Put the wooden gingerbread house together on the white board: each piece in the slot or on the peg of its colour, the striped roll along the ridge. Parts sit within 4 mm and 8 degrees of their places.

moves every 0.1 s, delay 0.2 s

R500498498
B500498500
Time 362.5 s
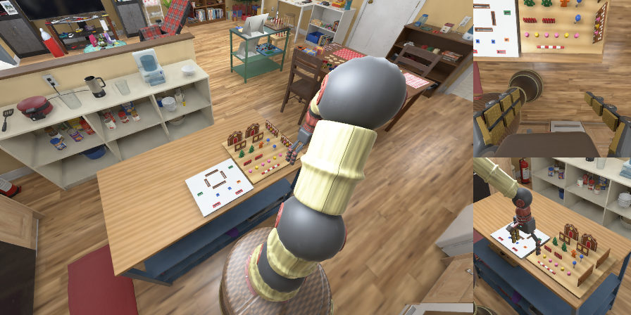C552 R578670388500600500582500558132e547540309

B499492500
R500499499 B499483500
B499474500
B498467500
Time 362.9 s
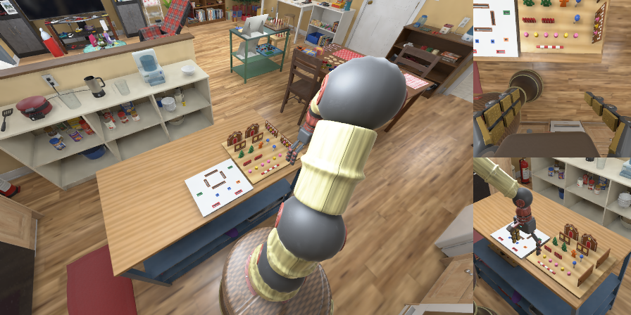C552 R579670388500600500582500558132e549539310

B497461500
B497455501
B497450501
B497447500
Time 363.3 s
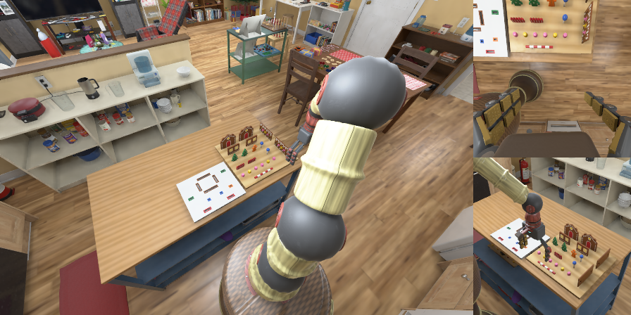C552 R579670388500600500582500558132e548540309

B497446500
B497446500
B497447500
B497449500
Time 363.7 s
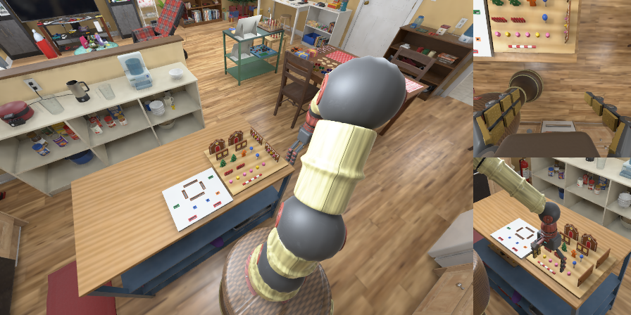C552 R579670388500600500582500558132e545540308

B497453501
B497459501
B498466500
B498473500
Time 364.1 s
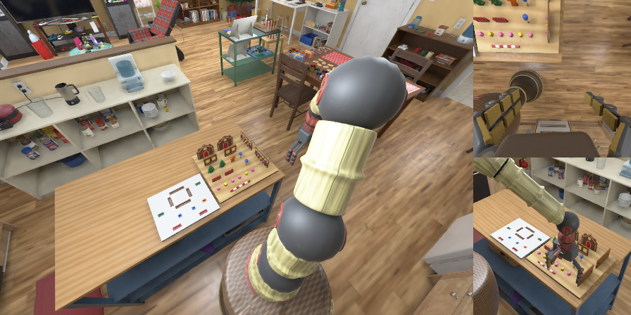C552 R578670388500600500582500558132e544540307

B499480500
B499489500
hold
hold
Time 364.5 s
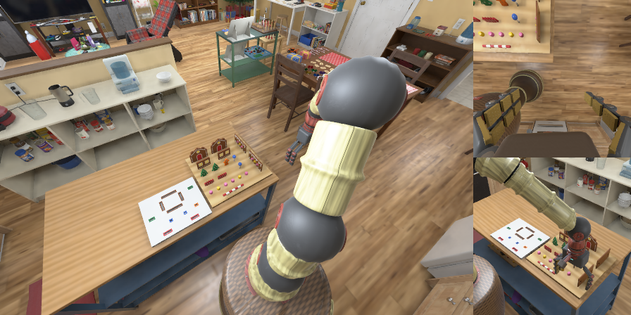C552 R577670387500600500582500558132e545539307

hold
hold
hold
hold
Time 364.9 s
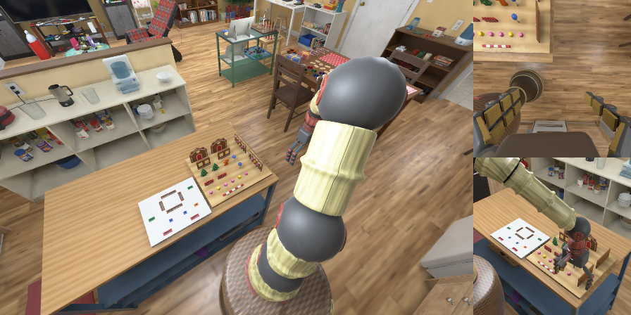C552 R578670388500600500582500558132e547539309

hold
hold
R495494498500500500460
R490492498500501500460
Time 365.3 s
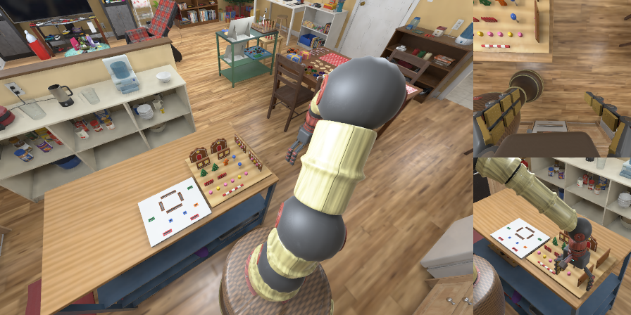C552 R578670388500600500582500558132e547540309

R478496499500505500460
R466503500500510500500
R458509500500514500500
R454512500501517500460
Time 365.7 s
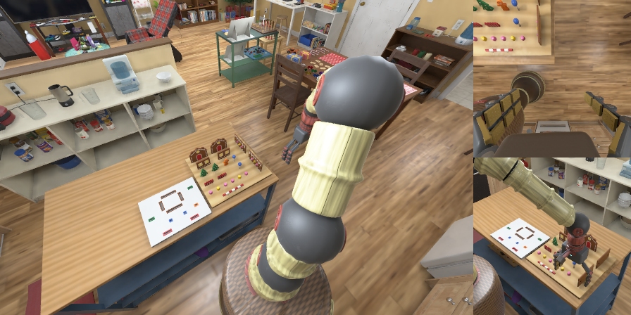C552 R572669388500600500585500553131e545539308

R454515500501518501460
R454516500501519501460
R455517499500519501460
R454517499500518501460
